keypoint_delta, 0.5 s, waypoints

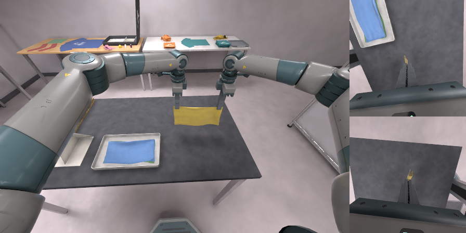R 251 484 550, 0 100 0, -2 0 -100, 2. L 13 483 555, 0 100 0, 2 0 100, 2. Base. Camera 684, 0 71 70, 100 0 0

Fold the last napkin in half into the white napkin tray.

R500499498500499505500499496 L500499498499499505499499496 B500500500
